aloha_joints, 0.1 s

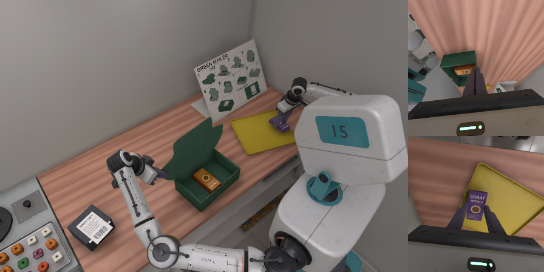R joints 88 79 -83 103 85 -87 34, 452 -448 52, 17 -3 -98, 17 98 0, 51. L joints 87 38 -63 59 108 -98 -65, 573 202 157, -3 -57 -82, 100 -3 -2, 2. Torso joints 313. Base. Camera 2 571 1108, 47 -48 -74, -72 -69 0
[1.513, 0.663, -1.093, 1.034, 1.884, -1.718, -1.137, 0.02, 1.538, 1.386, -1.443, 1.803, 1.487, -1.520, 0.590, 0.40, 0.313, 0.000, 0.000, 0.000]

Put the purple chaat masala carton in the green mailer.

[1.511, 0.661, -1.090, 1.032, 1.883, -1.720, -1.138, 0.00, 1.626, 1.346, -1.479, 1.837, 1.512, -1.568, 0.650, 0.38, 0.313, 0.000, 0.000, 0.000]
